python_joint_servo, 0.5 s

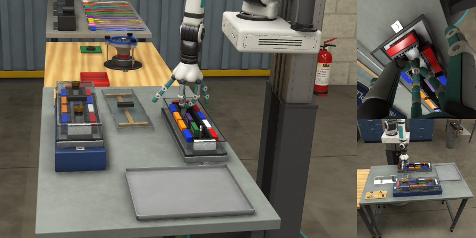R joints -33 34 141 -33 4 -34, 323 164 921, 4 -2 -100, -18 98 -2, 12, tips 0 -13 146, 89 -29 145, 8 11 146, -9 12 146, -100 -32 140. Torso joints 836. Base. Camera 567 2098 1583, -11 -93 -35, -99 10 5
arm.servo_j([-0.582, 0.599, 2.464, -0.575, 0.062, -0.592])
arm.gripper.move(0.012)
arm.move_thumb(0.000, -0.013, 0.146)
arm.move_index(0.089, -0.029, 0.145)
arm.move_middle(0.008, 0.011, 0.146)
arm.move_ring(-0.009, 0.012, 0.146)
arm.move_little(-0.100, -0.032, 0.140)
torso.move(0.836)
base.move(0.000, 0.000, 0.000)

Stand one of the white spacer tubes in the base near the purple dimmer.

arm.servo_j([-0.582, 0.619, 2.459, -0.757, 0.050, -0.409])
arm.gripper.move(0.000)
arm.move_thumb(0.000, 0.001, 0.138)
arm.move_middle(0.002, 0.003, 0.141)
arm.move_ring(-0.003, -0.001, 0.138)
arm.move_little(-0.100, -0.032, 0.141)
